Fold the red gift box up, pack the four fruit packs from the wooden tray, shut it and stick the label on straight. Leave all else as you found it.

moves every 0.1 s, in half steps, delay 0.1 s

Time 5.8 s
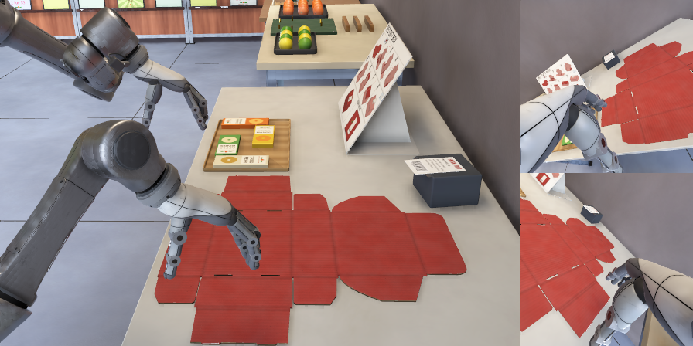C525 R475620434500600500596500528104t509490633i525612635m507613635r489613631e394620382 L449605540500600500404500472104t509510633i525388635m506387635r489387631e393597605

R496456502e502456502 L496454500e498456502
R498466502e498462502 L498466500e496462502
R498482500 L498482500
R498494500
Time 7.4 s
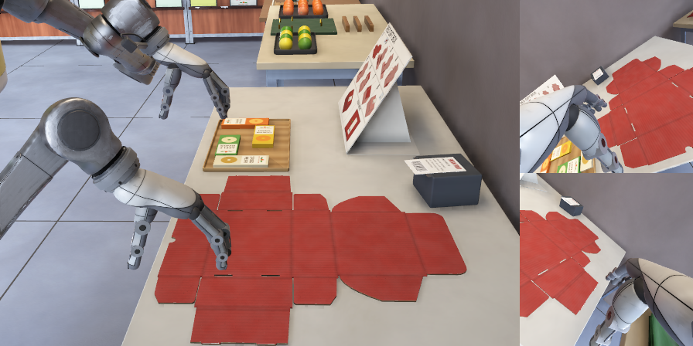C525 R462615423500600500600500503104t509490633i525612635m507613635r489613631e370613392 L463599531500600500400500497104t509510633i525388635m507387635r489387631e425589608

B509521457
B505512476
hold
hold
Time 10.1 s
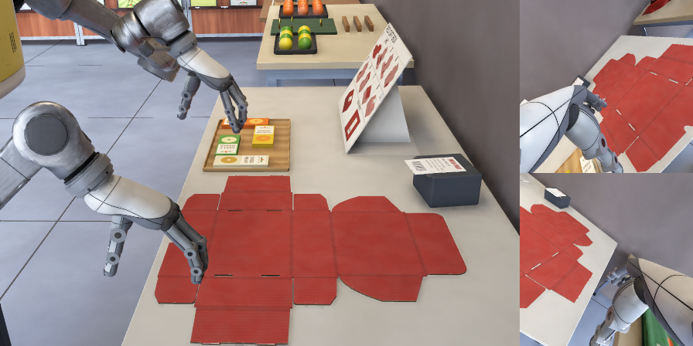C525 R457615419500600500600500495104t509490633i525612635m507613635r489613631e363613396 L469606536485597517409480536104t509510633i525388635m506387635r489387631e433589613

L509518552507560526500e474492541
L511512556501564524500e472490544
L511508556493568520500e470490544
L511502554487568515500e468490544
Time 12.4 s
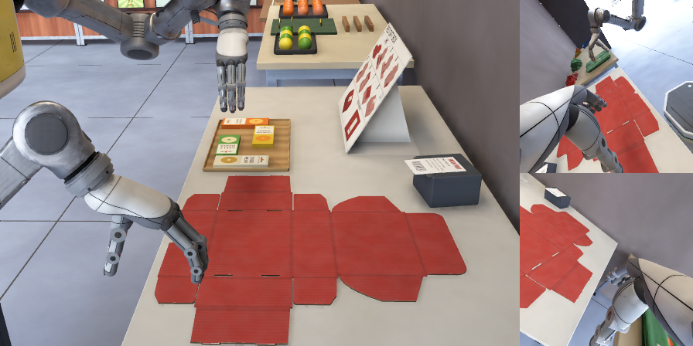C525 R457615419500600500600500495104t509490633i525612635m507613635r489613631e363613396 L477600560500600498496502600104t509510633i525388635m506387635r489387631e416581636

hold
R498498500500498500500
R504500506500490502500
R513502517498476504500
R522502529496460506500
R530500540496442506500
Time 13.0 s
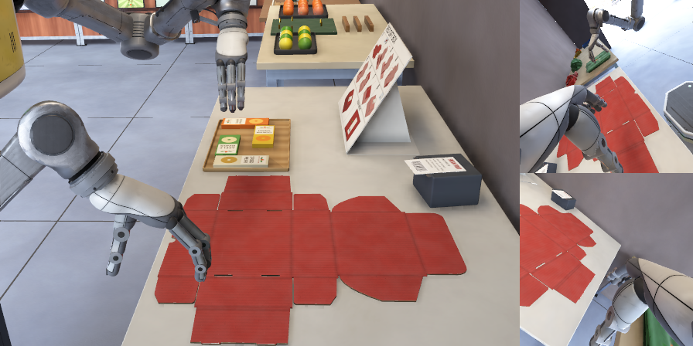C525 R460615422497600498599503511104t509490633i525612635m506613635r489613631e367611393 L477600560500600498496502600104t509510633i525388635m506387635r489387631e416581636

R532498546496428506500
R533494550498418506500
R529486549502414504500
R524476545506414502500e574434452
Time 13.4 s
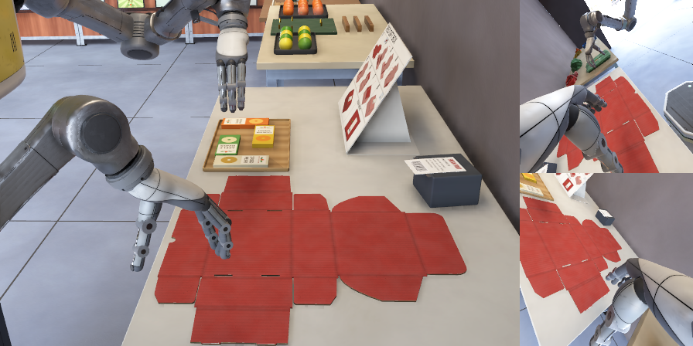C525 R466615431494600493583508555104t509490633i525612635m506613635r489613631e381601384 L477600560500600498496502600104t509510633i525388635m506387635r489387631e416581636

R518466539510418499500e570424450
R514458533514424497500e564422455
R509452528518434495500e554428463
R507452522520446495500e542436470
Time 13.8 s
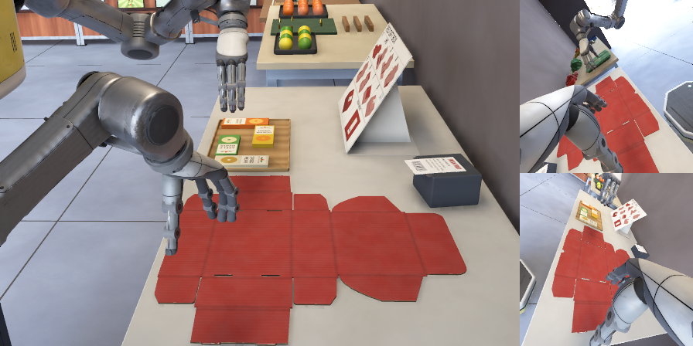C525 R470609438498600497540504591104t509490633i525612635m506613635r489613631e394586375 L477600560500600498496502600104t509510633i525388635m506387635r489387631e416581636

R505456516518460495500e533446478
R503464512514472495500e523460485
R500476508510484495500e514478491
hold
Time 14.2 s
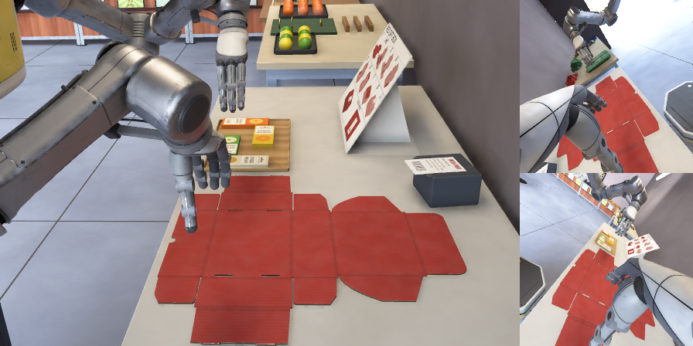C525 R471601442501600507515493599104t509490633i525612635m506613635r489613631e398577371 L477600560500600498496502600104t509510633i525388635m506387635r489387631e416581636

hold
hold
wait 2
R496498500
R494496500
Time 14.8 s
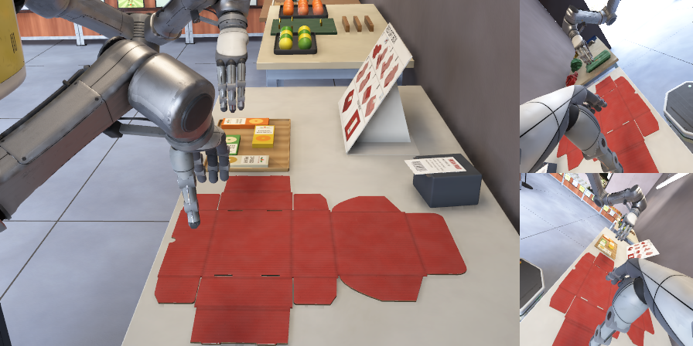C525 R472600442501600509514491599104t509490633i525612635m506613635r489613631e398577371 L477600560500600498496502600104t509510633i525388635m506387635r489387631e416581636

hold
hold
hold
Rm500499500
Ri497500500m499484499r500491501
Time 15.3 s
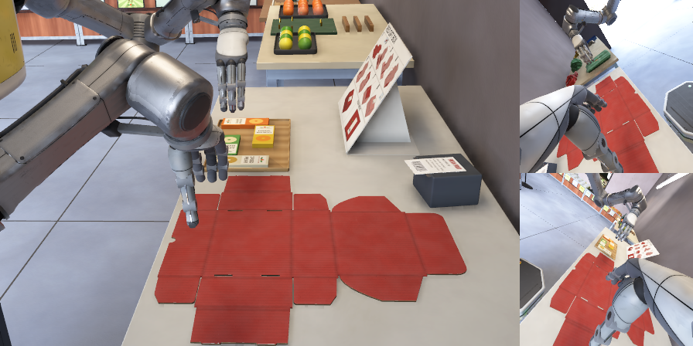C525 R471600442501600509514491599104t509490633i525612635m506613635r489613631e398577371 L477600560500600498496502600104t509510633i525388635m506387635r489387631e416581636

Ri494500500m498457486r499460495
Ri493500499m500442462r500434467
Ri495500499m501455450r500445446
Rm502479461r502473452
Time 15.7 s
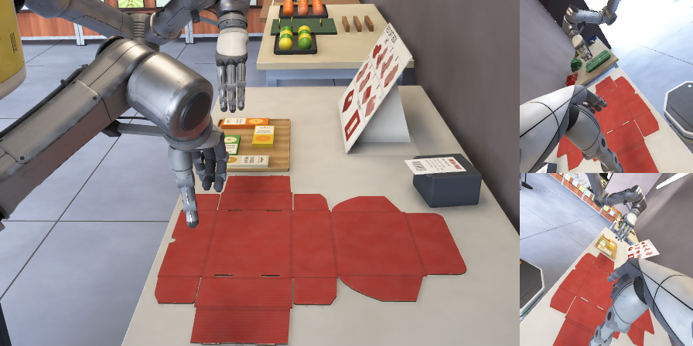C525 R471600442501600509514491599076t509490633i518612634m506552599r488547600e398577371 L477600560500600498496502600104t509510633i525388635m506387635r489387631e416581636

Rr501495475
Ri499500500r501500491
Rr500501494
Rm500500499
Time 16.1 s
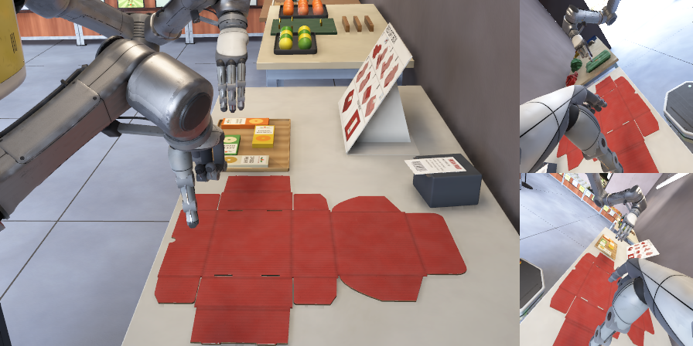C525 R471600442501600509514491599074t509490633i516612634m506547581r489543573e398577371 L477600560500600498496502600104t509510633i525388635m506387635r489387631e416581636

Rr500500498 Li498500500m499509500r500503500
Li496500500m499532493r499527500
Li493500500m499556471r499558481
Li494500500m501551453r500562454
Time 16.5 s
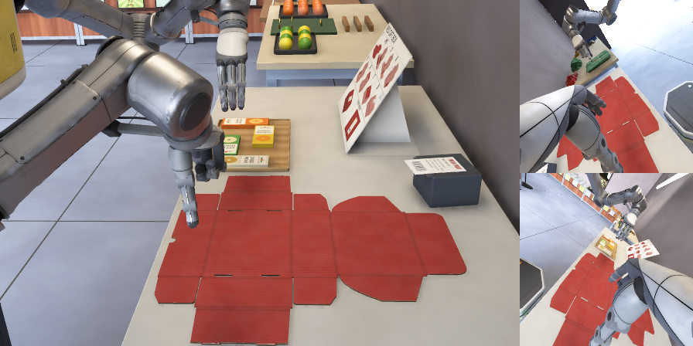C525 R471600442501600509514491599074t509490633i516612634m506547580r489543571e398577371 L477600560500600498496502600082t509510633i519388635m504435617r487433622e416581636

Li496500500m502530455r501538446
Lr502513464
Li499500500m500503490
Lm500501497r501500493
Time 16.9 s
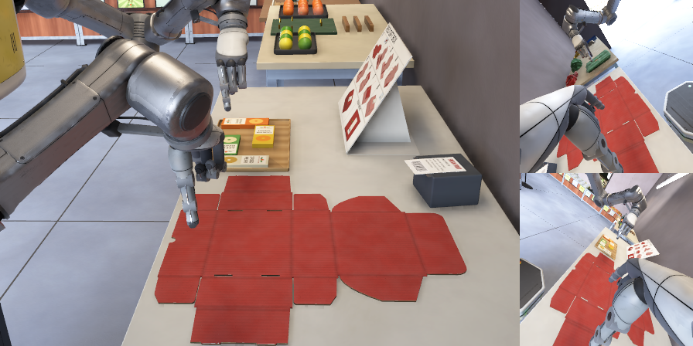C525 R471600442501600509514491599074t509490633i516612634m506547580r489543571e398577371 L477600560500600498496502600073t509510633i516389635m507453581r490458576e416581636

hold
hold
hold
R487522511t501505501i500492502 L508516462t501495501i500503501
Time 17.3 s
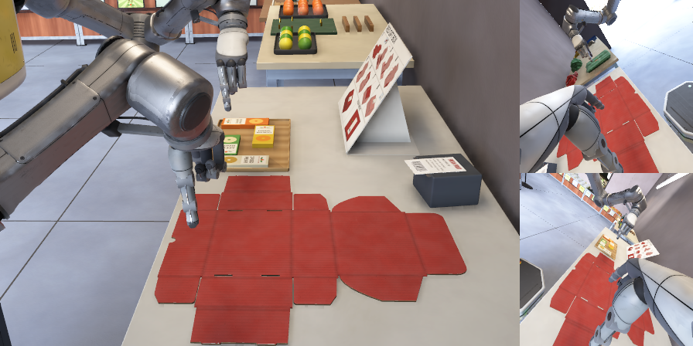C525 R471600442501600509514491599074t509490633i516612634m506547580r489543571e398577371 L477600560500600498496502600073t509510633i516388634m507453580r490457571e416581636

R477548521t501508501i500488502 L516534423i500505501
R471562526t502511500i500486501 L519544401i500504501
R469560526t502510500i500489499 L521542399t500490501i500509502m500500499r500500499
R469558528500500500500t502510499i500490495 L519542399t500500499i500501500m500499500r499500500
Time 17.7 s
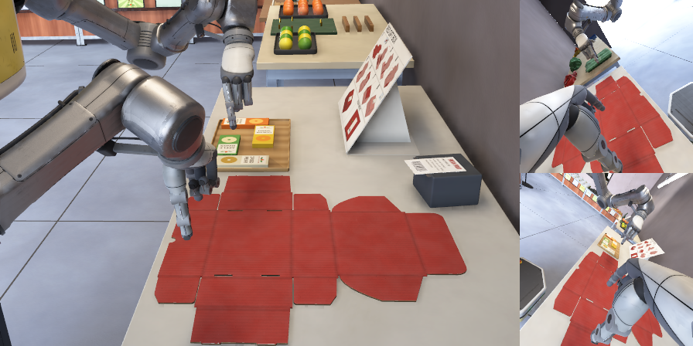C525 R466611447501600509514491599054t511502634i516596635m506547580r489543571e393583373 L481608542499600498497501600063t510503634i516394636m507453580r490457571e424587624

R469558528t502509496i500491492 L519542403t500497501i500505501m500500499
R473560525t502510493i500491490 L519544403t499504499i500496499m500500501r500500501e532534418
R475562521t503510490i500496495 L519544403i500497499
R479564519t502507493i500496496 L517548407
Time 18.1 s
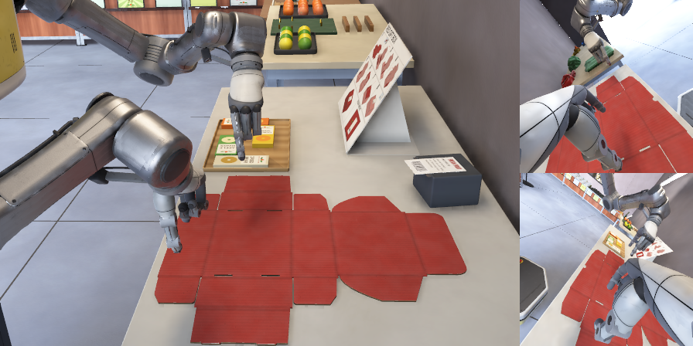C525 R461624452501600509514491599035t513515627i516584625m506547580r489543571e388590376 L486617522499600498497502600063t510503634i516394636m507453580r489457572e431594608

R483564515i500497498 L516552415
R487564513t500501498 L512562431
R489566511t500501499 L509574447
R490566509t500502499e483532525 L504586468
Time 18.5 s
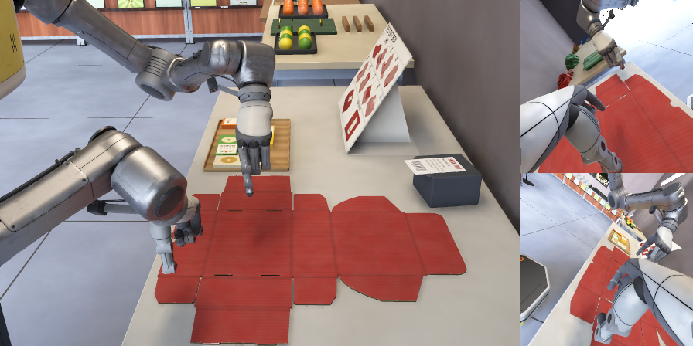C525 R459638454501600509514491599030t514518622i516582623m506547580r489543571e384596379 L489630508499600499497501600065t510504634i516393635m507453581r489457572e433598596

R492564506t500503502i501495499m500500499 L501590482
R496540504t500501500i500499500m501500500 L498560494
Rt500502500i500498500m500499500 L498524498
Rt500500499i499502501m500500501
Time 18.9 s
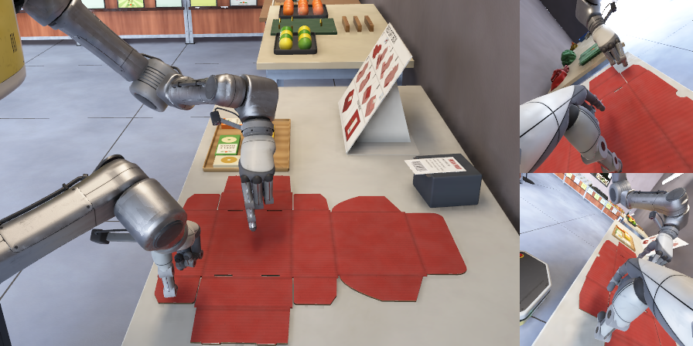C525 R458647455501600509514491599026t515521623i517579623m507547580r489543571e381600382 L490642505500600498497502600065t510504634i516393635m507453581r489457572e431602592

R498498500500500500500i500502500
R498498500
hold
hold
hold
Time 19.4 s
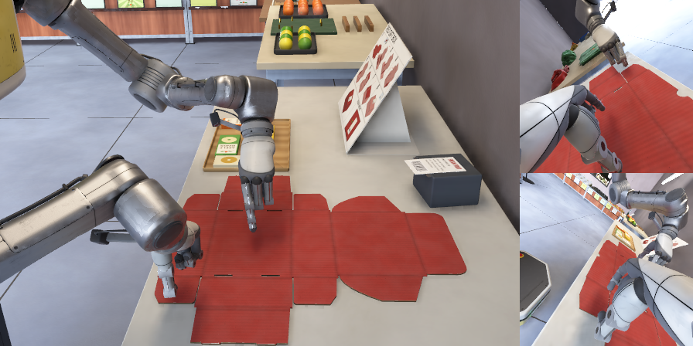C525 R458647455501600509514491599028t515521622i517581623m507547581r489543571e381599382 L489642505500600498496502600065t510504634i516393635m507453581r489457572e431602592

R498506502 L496532502
R496516502 L496562502
R496522504 L496562502
R498520504 L498538500
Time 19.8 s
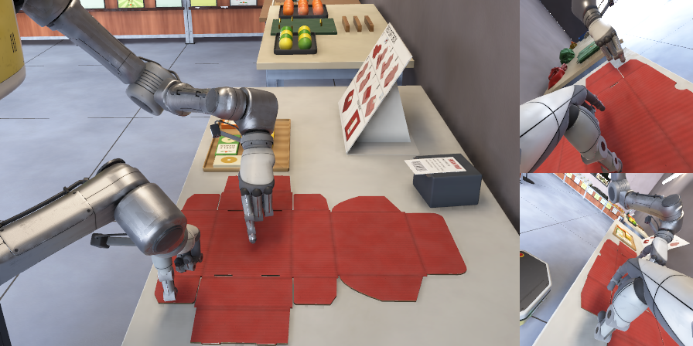C525 R457650455501600509514491599028t515521622i517581623m507547581r489543571e381600383 L489651505499600498497502600065t510504634i516393635m507453581r489457572e428604591

R498510504 L498528502
L498528502
L498528506
hold
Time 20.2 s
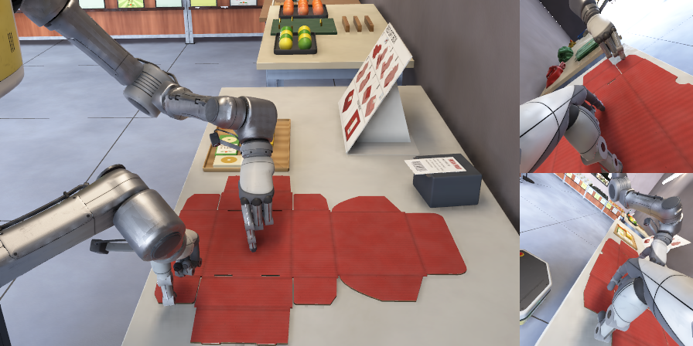C525 R457651456501600509514491599028t515521622i517581623m507547581r489543571e381601384 L489653504501600499496501600067t509507633i516394635m507453581r489457572e428604590

Lt500497501
R502500502 Lt500496501
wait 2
R502498502 Lt501496501
R504498502 Lt501495501
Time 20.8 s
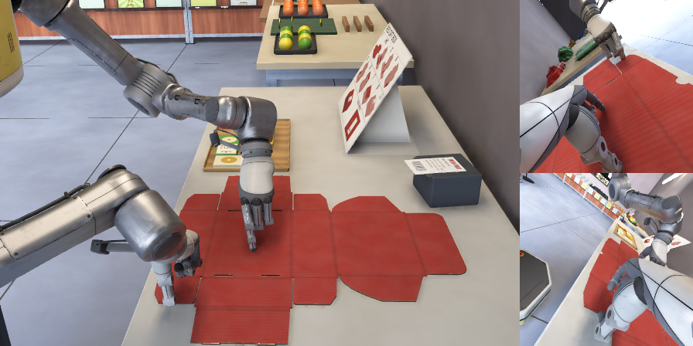C525 R457651456501600509514491599028t515521622i517581623m507547581r489543571e381601384 L489653504501600499496501600067t509506633i516393635m507453581r489457572e428604590

R504500502
hold
Lt501494502
hold
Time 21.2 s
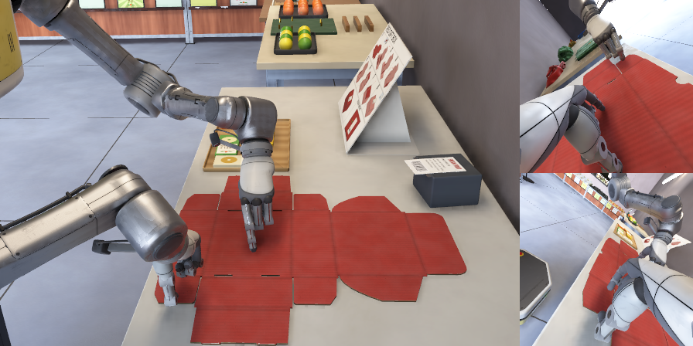C525 R458651456501600509514491599028t515521622i517581623m507547581r489543571e381601384 L489653505501600499496501600067t509506633i517393635m507453581r489457572e428604590

R500506502
R500522504 Lt501494501i499501501
R500530504
R502522506 Lt500497501i499502501
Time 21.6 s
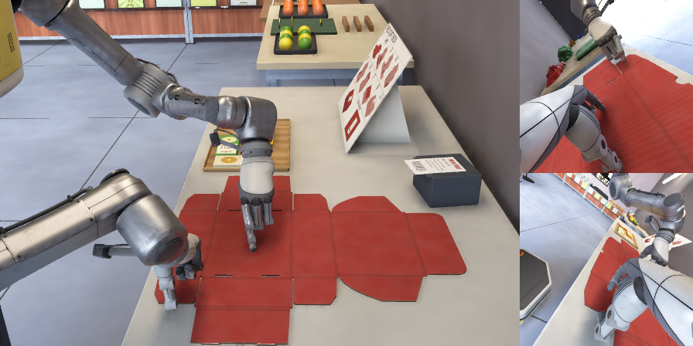C525 R458655456501600509514491599028t515521622i517581623m507547581r489543571e381602385 L489653505501600500496500600066t509505634i516393636m507453581r489457572e429604590

R503510510 Lt500494501i500507501m500500498r500500499
R501504518 Lt500486502i500514502m500500496r500500497
R501504520 Lt500476502i501525501
R501504518 Lt500471502i501528501m500500497r500500497
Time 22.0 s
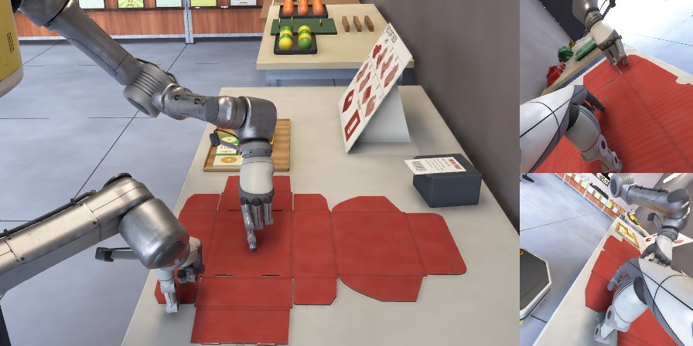C525 R458656458501600508514492599030t514518622i517581623m507547581r489543571e382603387 L489653504501600499496501600065t509506634i516396636m507453577r489457569e428604590

R501500512498500500500 Lt500475503i501525502m500500497r500500497
R501494510496500500500t501504501 Lt500479502i501517502m500500497r500500497
R501484510492500500500 L496530506t500485502i501511502m500500497r500500497
R501472512488500503500t501507500 Lt500487501i501508501m500500497r500500497
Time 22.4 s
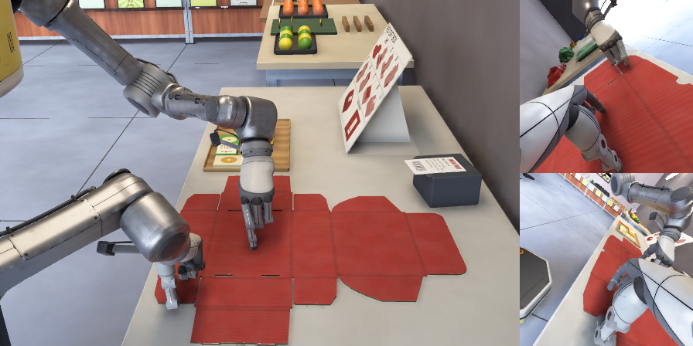C525 R458654459501600504514496599033t514515623i517581623m507547581r489543571e383603387 L489653504501600498496502600062t510504634i516400637m507453573r489456565e428604590

R503464518486500503500 Lt500488502i501507501m500500497r500499497
R503460524484500503500t502509499 Lt500487502i501508501m500500497r500499497
R502458534484498503500t502510498 Lt500488502i501507501m500500497
R502456542486498503500t502512498 Lt500488502m500499497r500499498
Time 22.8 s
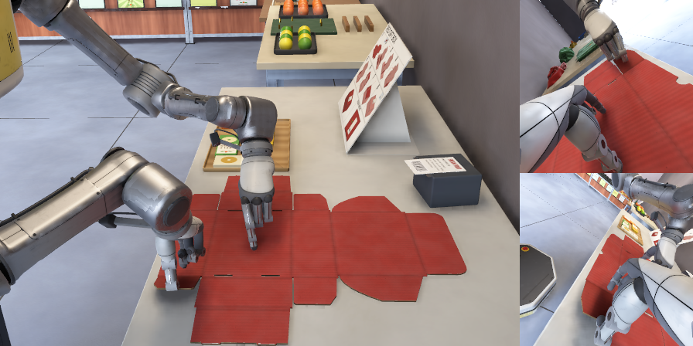C525 R458647462499600494514506599034t514514623i517581623m507547581r489543571e390602388 L489653504501600498496502600062t510505634i516400637m507453570r489455562e428604590

R503460552t503513497e540508530 Lt500488502
R503468560t503515497 Lt500488502r500499499
R503480566508500500500t503516498 Lt500487502i501508501r499499499
R504492570518500497500t503516499 Lt500487501
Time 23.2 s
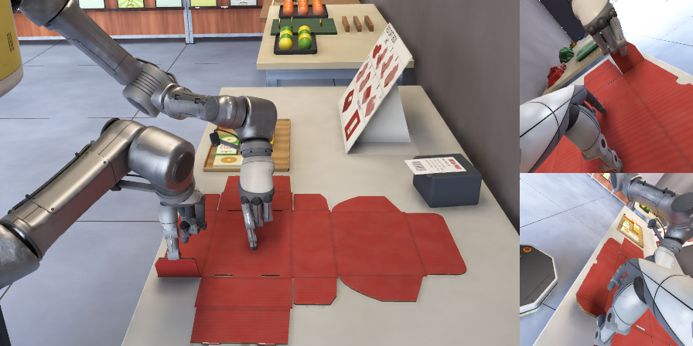C525 R459638474499600493514507599027t515521619i517581623m507547581r489543571e397603394 L489653504501600498496502600063t510505634i515400637m507452568r489454560e428604590

R501512566524500497500t502514500 Lt500486501i501509501
R501530558526500499500t501506502 L496530506500500502500t500486501
R498540548528500497500t500498503 Lt500488502i501508501
R500542538528500495500t499495503 Lt500491502i501506501
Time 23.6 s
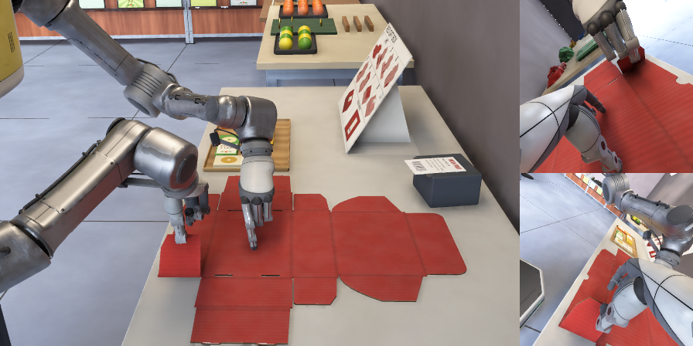C525 R459642485501600508513492599017t517531621i517581623m507547581r489543571e394609400 L489653505501600499496501600063t510504634i516399637m507452568r488454560e428604590

R502544532526500497500t499494502 Lt500493501i501503500
R501546526522500497500t499493502 Lt500494501m500500501r501500501
R501540518518502497500t499493501 Lt500493501i501504501
R500530508t499494501 Lt500494501i500502501
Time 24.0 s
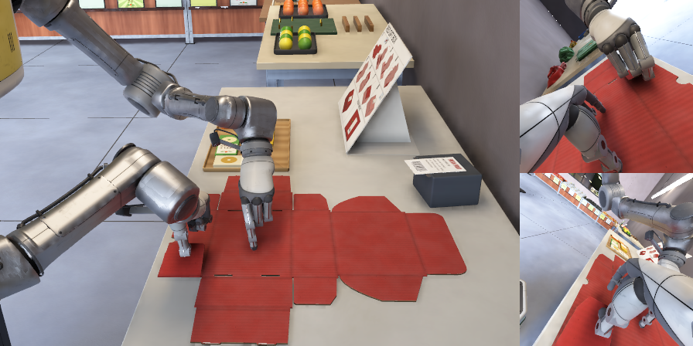C525 R459652491503597524514476596025t515523622i517581623m507547581r489543571e388613403 L489653505501600499496501600063t510504634i516399636m507452569r489454561e428604590

R500518504t499495500e491508511 Lt500495501i500500501m500500502r500501502
Re496506508 Lt500496501i500499500m500501503r500501503
R500496496496498500500t499495502 Lt500493501i501502500
R499466484488498503500t499495502 Lt500489501i501506500m501500500r499500500
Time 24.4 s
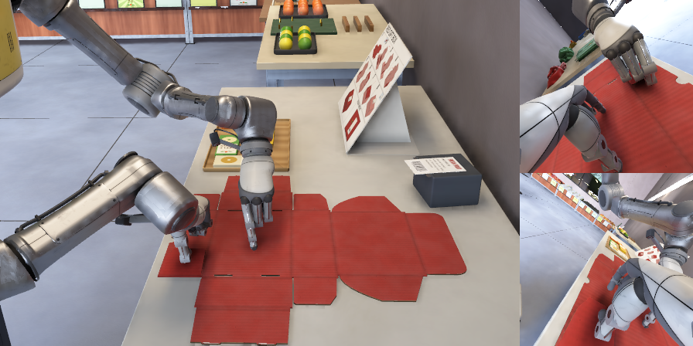C525 R459652491503597523513477596027t515522622i517581623m507547581r489543571e388613404 L489653505501600499496502600062t510504634i516399637m507453571r489455564e428604590

R500442468484500503500t499495502 Lt500486501i501509501m500499498r500499498
R500440452482500503500 Lt500488501i501508501
R501450442484500503500t500501500e514470461 Lt500491501i501505501m500499498r500499498
R507452436490500503500t501503499 Lt500494501i501502500m500500499
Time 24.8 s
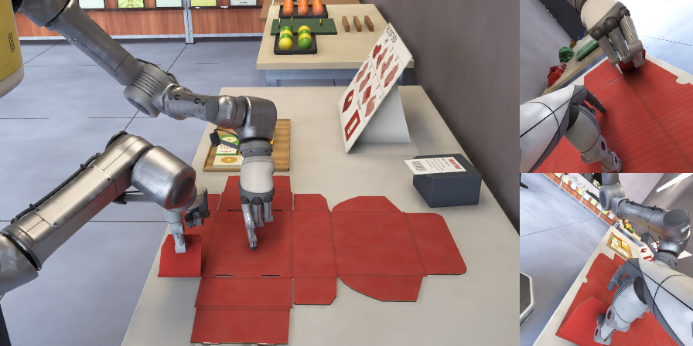C525 R459640480502599511514489598030t514518623i517581623m507547581r489543571e392608397 L489653505501600498496502600063t510504634i516398636m507451569r489454561e428604590

R515456433494500502500 Lt500495501i500501500m500500501r500501501
R524468431 Lt500496501i500499500m500501503r500501503
R536482428 Lt500497501i500498500m500501504r500501504
R548494423 Lm500501504r500501504
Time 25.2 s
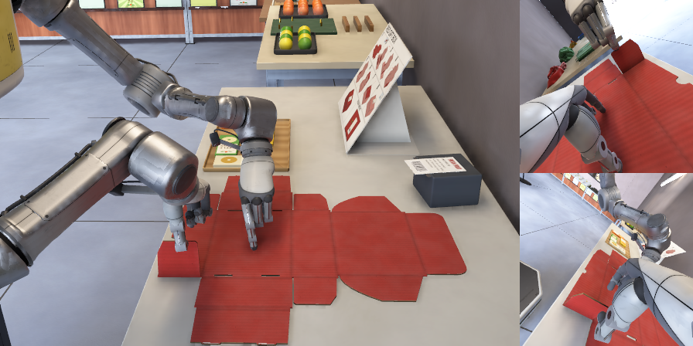C525 R463634467501600509514491599028t515520623i517581623m507547581r489543571e393600388 L489653505501600499496502600063t510504634i516399636m507452572r489455564e428604590

R556504421498500500500 Lt500498500m500500504r500501503
R560510421 Li501497499m500500503r500501503
R560512421e522478491 Lm500500503
R558514421 Li500496499r500500502
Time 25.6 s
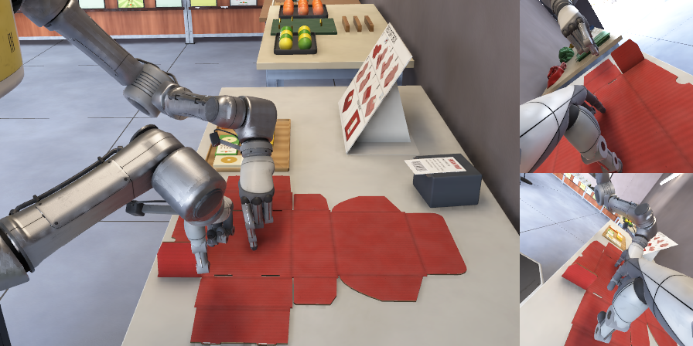C525 R476636449501600509513491599028t515520623i517581623m507547581r489543571e397594384 L489653505501600499496501600063t510505633i516398636m507453576r489456568e428604590

R550524425 Lt500499501m500500502
R541536432 Lr500500501
R527552437
R515568443 Lt500499500m500500501r500501501
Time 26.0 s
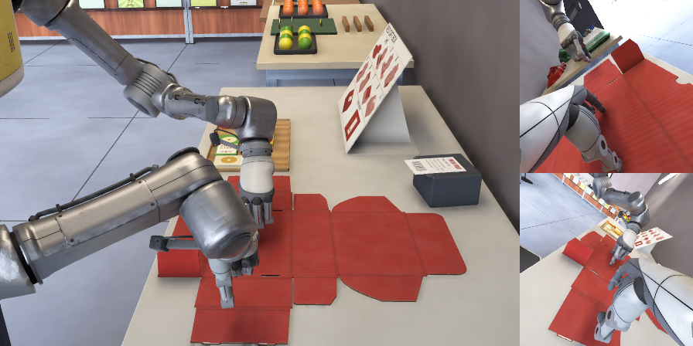C525 R483643436501600509513491599028t515520623i517581623m507547581r489543571e400592383 L489653504501600499496501600063t510505634i516399636m507453578r489456569e428604590

R506560460
R503532482
R502508496
R500500502
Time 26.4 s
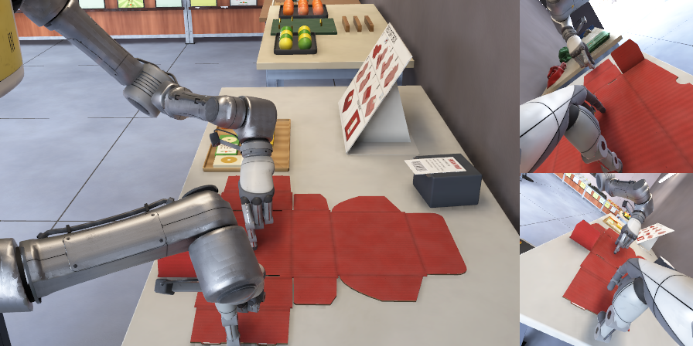C525 R484651430501600509514491599028t515520623i517581623m507547581r489543571e400593384 L489653504501600499496501600063t510505634i516398636m507453579r489457570e428604590

hold
R500500502500500500500
R500502502
R500516502
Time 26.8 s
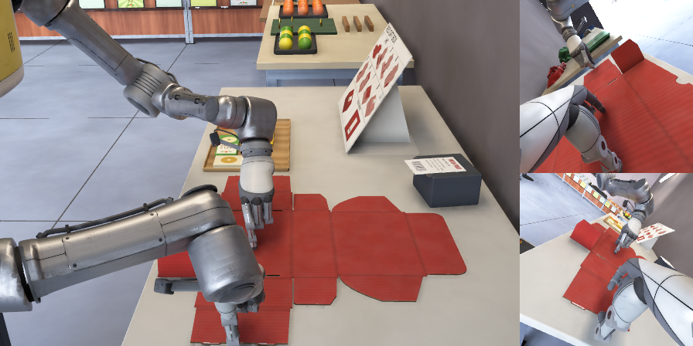C525 R484651430501600509514491599028t515520623i517581623m507547581r489543571e400593384 L489653505501600499496501600063t510505634i516398636m507453579r489457570e428604590

R502532502
R502530504
R500516508
R501506514
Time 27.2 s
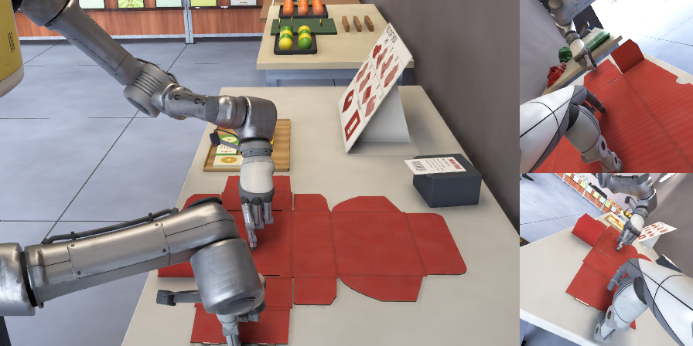C525 R484655431501600509514491599028t515520622i517581623m507547581r489543571e400595386 L489653505501600499496501600063t510505634i516398636m507453579r489457570e428604590

R501506520
R501504520
R501504516
R501498512498500500500t501504500
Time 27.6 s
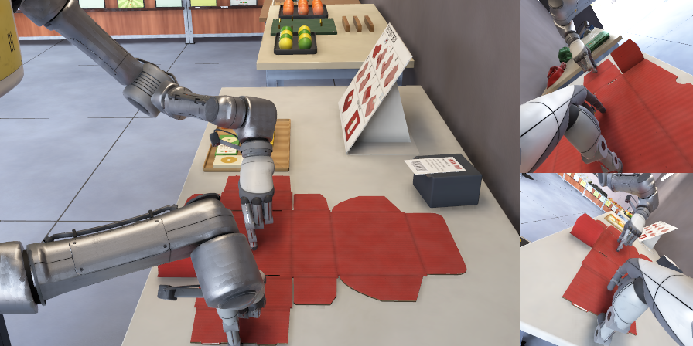C525 R484655433501600508514492599032t514516622i517581623m507547581r489543571e400595387 L489653504501600499496501600063t510505634i516398636m507453579r489457570e428604590

R501488510494500500500
R501476512490500503500t501507500
R501466516488500503500t502508500
R501458524486500503500t502509499
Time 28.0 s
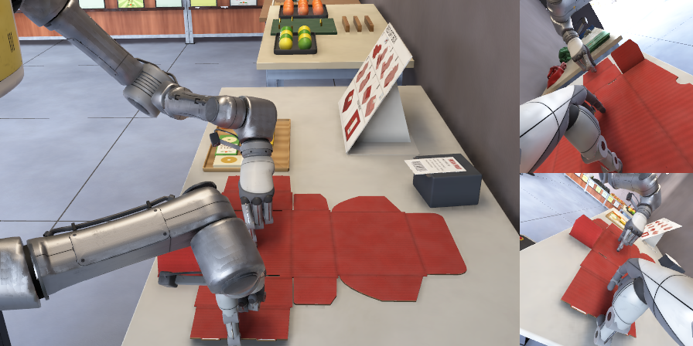C525 R484651434500600501514499599034t514515623i517581623m507547581r489543571e401594386 L489653504501600498496502600063t510505634i516399636m507453579r489457570e428604590

R502452532486500501500t502511499
R504450542488498501500t502512498
R503454550490498503500t503514498
R503462560496500502500t503515498
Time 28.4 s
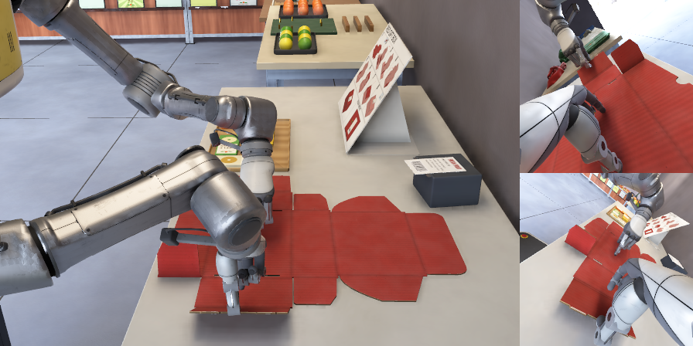C525 R485642440499600492514508599034t514514623i517581623m507547581r489543571e406591386 L489653504501600498496502600063t510505634i515399636m507453579r489457570e428604590

R503470560504500500500t503515498
R502474532512498499500t503516498
R502480496518498499500t503515498
R506494458522502497500t501506499
